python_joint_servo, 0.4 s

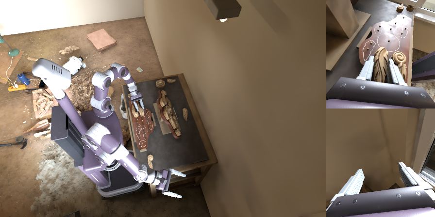R joints 48 -18 35 116 -52 -26 -134, 413 -464 1197, 82 -39 -41, -47 -87 -11, 94. L joints 47 24 72 67 -135 -63 -165, 319 258 861, 14 -77 -62, -98 -19 0, 37. Torso joints 732. Base. Camera 252 -675 2302, 15 52 -84, 97 -25 1
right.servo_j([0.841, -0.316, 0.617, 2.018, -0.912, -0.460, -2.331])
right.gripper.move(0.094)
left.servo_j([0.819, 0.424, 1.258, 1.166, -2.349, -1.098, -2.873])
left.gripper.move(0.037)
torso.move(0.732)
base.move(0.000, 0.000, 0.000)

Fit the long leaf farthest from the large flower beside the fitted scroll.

left.servo_j([0.818, 0.419, 1.262, 1.168, -2.344, -1.091, -2.881])
left.gripper.move(0.052)
